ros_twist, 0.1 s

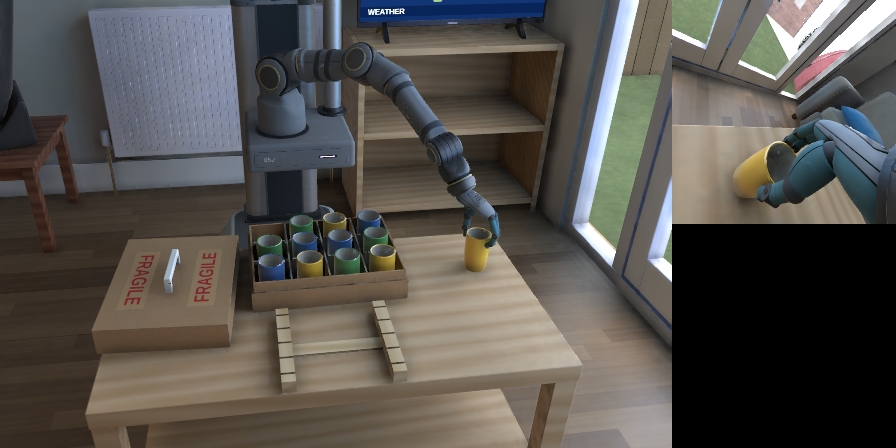R 552 409 531, 0 0 -100, 79 62 0, 48, tips 13 6 105, 18 67 105, 3 67 105. Base. Camera 1703 -87 1256, -86 13 -49, 14 99 0

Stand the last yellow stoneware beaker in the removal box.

twist: {linear: {x: 0.000, y: 0.000, z: 0.000}, angular: {x: 0.00, y: 0.00, z: 0.00}}
gripper: {position: 0.032}
thumb: {thumb_x: 0.000, thumb_y: 0.000, thumb_z: 0.000}
index: {index_x: 0.000, index_y: 0.000, index_z: 0.000}
middle: {middle_x: -0.002, middle_y: -0.011, middle_z: -0.006}
cmd_vel: {linear: {x: 0.000, y: 0.000}, angular: {z: 0.00}}
